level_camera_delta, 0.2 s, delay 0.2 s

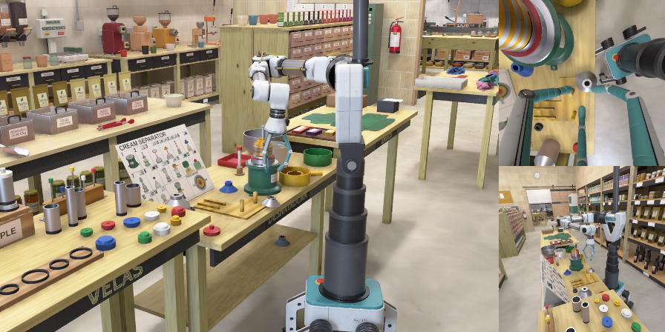R 86 625 2021, -9 100 1, 45 5 -89, 45, tips 0 -29 199, 25 15 199, -25 15 199. Base. Camera 773, 0 29 96, 100 0 0

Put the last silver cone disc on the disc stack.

R502599488499500505499t500501500i500500500m501500500 B500500500
